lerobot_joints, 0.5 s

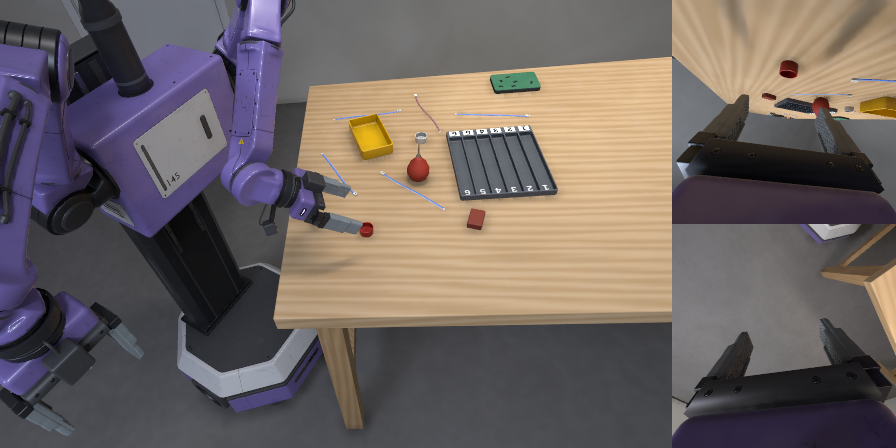R joints 159 -14 -45 95 54 -95 -17, 438 -423 233, 0 0 -100, 0 100 0, 94. L joints 142 -6 50 111 -54 -96 170, 469 70 85, 58 55 -60, -69 73 0, 93. Torso joints 653. Base. Camera 842 -420 719, -43 52 -74, 84 53 -12
{"right_j1.pos": 158.5, "right_j2.pos": -14.4, "right_j3.pos": -44.5, "right_j4.pos": 95.4, "right_j5.pos": 54.1, "right_j6.pos": -95.2, "right_j7.pos": -16.7, "right_grip.pos": 100, "left_j1.pos": 142.2, "left_j2.pos": -6.4, "left_j3.pos": 50.2, "left_j4.pos": 111.4, "left_j5.pos": -53.8, "left_j6.pos": -95.7, "left_j7.pos": 169.5, "left_grip.pos": 99, "t1.pos": 653.3, "forward.pos": 0.0, "left.pos": 0.0, "turn_left.pos": 0.0}

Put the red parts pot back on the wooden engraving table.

{"right_j1.pos": 158.5, "right_j2.pos": -14.4, "right_j3.pos": -44.5, "right_j4.pos": 95.4, "right_j5.pos": 54.1, "right_j6.pos": -95.0, "right_j7.pos": -16.7, "right_grip.pos": 100, "left_j1.pos": 149.6, "left_j2.pos": -6.4, "left_j3.pos": 56.9, "left_j4.pos": 110.1, "left_j5.pos": -42.8, "left_j6.pos": -101.6, "left_j7.pos": 167.3, "left_grip.pos": 99, "t1.pos": 653.7, "forward.pos": 0.1, "left.pos": 0.0, "turn_left.pos": 0.0}
